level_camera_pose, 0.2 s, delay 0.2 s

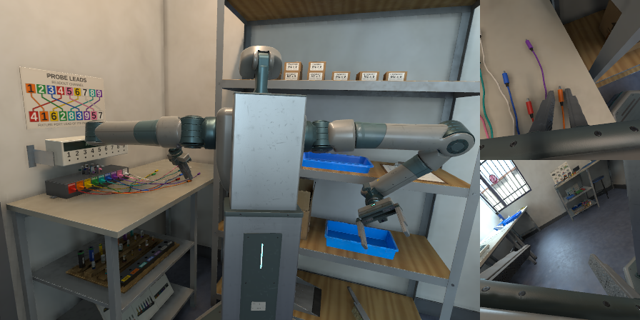R 508 416 803, -25 33 -91, -69 60 41, 128. L -277 404 1422, 28 87 41, 82 0 -57, 24. Base. Camera 1235, 1 20 98, 100 -4 0
R627604451475533409431560541128 L431601605528587541582500443024 B500500500

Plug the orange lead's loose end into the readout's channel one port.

L431605605529587541582500442024
